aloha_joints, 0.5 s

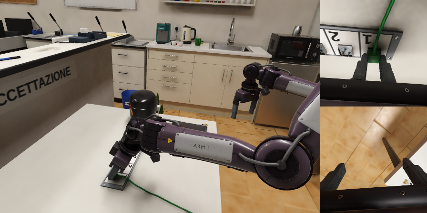R joints 18 -7 -23 81 4 -100 20, 514 -38 103, 0 0 -100, 0 100 0, 110. L joints 3 28 23 69 -22 -56 49, 482 604 30, 30 34 -89, -75 66 0, 21. Torso joints 845. Camera -52 745 537, 78 -45 -43, -48 -88 5
[0.047, 0.491, 0.397, 1.213, -0.385, -0.979, 0.859, 0.19, 0.315, -0.121, -0.397, 1.419, 0.074, -1.754, 0.341, 1.00, 0.845]

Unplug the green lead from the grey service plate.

[-0.085, 0.447, 0.484, 1.539, -0.416, -1.103, 0.904, 0.00, 0.316, -0.122, -0.398, 1.413, 0.074, -1.751, 0.342, 1.00, 0.845]
